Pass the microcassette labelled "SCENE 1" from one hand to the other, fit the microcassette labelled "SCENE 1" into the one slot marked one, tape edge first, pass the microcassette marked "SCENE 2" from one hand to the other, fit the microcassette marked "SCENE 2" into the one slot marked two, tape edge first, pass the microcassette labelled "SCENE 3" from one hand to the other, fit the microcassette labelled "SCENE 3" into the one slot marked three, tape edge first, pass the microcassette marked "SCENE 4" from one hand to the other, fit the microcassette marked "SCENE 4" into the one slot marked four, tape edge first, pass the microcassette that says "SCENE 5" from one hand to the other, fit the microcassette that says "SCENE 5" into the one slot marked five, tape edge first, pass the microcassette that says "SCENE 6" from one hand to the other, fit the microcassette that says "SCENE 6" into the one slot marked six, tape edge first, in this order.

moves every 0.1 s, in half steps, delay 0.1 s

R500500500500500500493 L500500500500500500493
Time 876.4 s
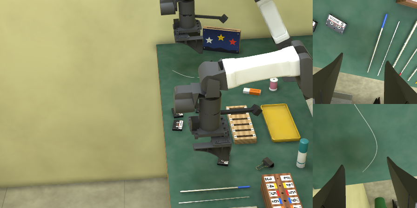C535 R532744677501600500504500400075 L538743529502600501504500400075

R504500491501496506500 L491504517499502503500
R511498475503492514500 L476508543501504509500
R521496456506486522500 L460514571501506513500
R526494441507480528500 L449516592501508518500
R528494433507478533500 L442520604499508519500
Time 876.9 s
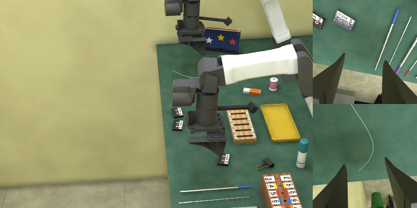C535 R534743670491600502512503401068 L533744538495600501501501400068

R530494432506476535500 L441520610500508521500
R530494432506476535500 L443522613500508521500
R533494428508476534500 L446522611500508521500
R532494427509478536500 L444522612500508521500
R532494427507478537500 L442522612501508522500
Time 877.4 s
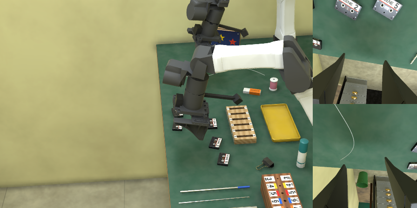C535 R540742655465594503527514405068 L521749562480598502495501400068

R533492428507476537500 L440524613501510522500
R533490428506476535500 L443526613500510521500
R533490428508476534500 L444530612500508521500
R532490431507478533500 L449534608500508521500
R529492442505480529500 L455536590501508518500
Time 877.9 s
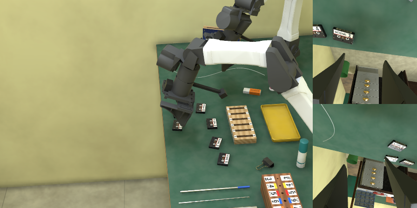C535 R547741639442582500538527412068 L509754585465594504488500401068

R523494455505484525500 L465534571501506513500
R515496470503490517500 L476524546501504509500
L487514526
hold
hold
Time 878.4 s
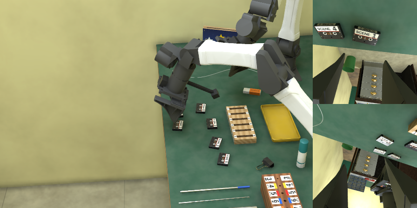C535 R550740633434575497541534415068 L505758594460591506485500401068

L496506505
L496524505499502505500
L499544505495502507500
L502560503495504507500
L502558503495504507500
L499542503
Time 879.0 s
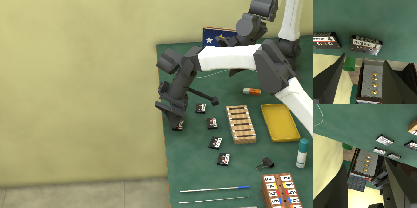C535 R550740633434575497542534415068 L505768595457590505484497401068

L497524502500500504476
L497508502
hold
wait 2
L503508501500502500494
hold
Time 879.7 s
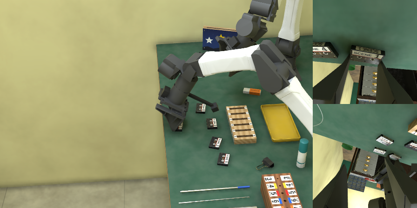C535 R550740633434575497542534415068 L504770595455589504484497401049

hold
L504492500507496492500
L504472500516492484500
L513452502526490481500
L517442502533488481500
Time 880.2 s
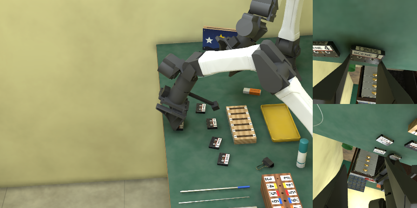C535 R550740633434575497542534415068 L505767595459591508486503401049

L528446500535488477500
L531444505537488476500
L536446507536488475500
L539448508534488471500
L542454508532488468500
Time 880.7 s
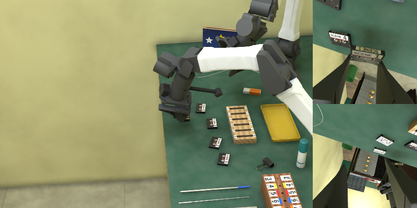C535 R550740633434575497542534416068 L512759596476593528498529404049

R501498497499500503500 L548456507531490466500
R504496484502494508500 L550458506530490464500
R508496470506486515500 L550462506530492464500
R513494454507478521500 L551464505530490467500
R515492441510474526500 L552466507530490469500
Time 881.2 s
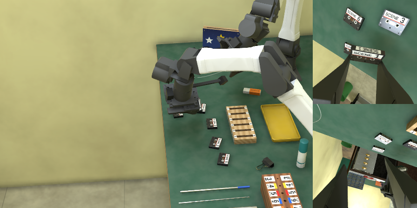C535 R551739630430571495544537418068 L522752597498588547514547413049

R517492433510470529500 L557470507532488468500
R517492428511470531500 L558476508532488468500
R518494430510470529500 L559478506532488468500
R519494432510470529500 L557478507532488468500
R520494434510470529500 L557478507531488470500
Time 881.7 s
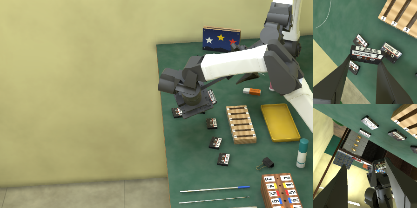C535 R554737615419556483550553431068 L534747599513574566534559427049

R519492436509472527500 L554480506530490471500
R516492447507476524500 L549484504526492476500
R514494460505484518500 L536488502520494482500
R509498476504490511500 L522490501512496489500
hold
